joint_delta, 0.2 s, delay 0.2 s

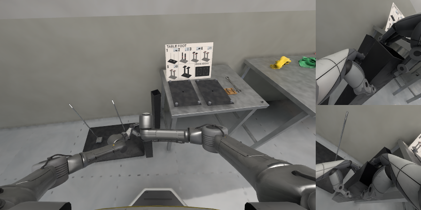R joints 46 11 -81 80 9 -70 85, 597 94 666, -1 0 -100, 99 11 -1, 70, tips 12 8 134, 25 94 135, 7 94 135, -11 95 131. L joints 23 33 -67 72 59 15 59, 596 106 593, 10 -90 -43, -99 -11 1, 70, tips 12 -8 134, 25 -94 135, 6 -94 135, -11 -95 131. Torso joints 705. Base. Head 0 48. Camera 137 2 1401, 67 0 -75, 0 -100 0

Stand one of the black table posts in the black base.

R555537550643565373476485t503538493i499478498m500487498r500494500 L387503745714425256461485t503461493i499521498m500513498r500506500 B500500500 E499500
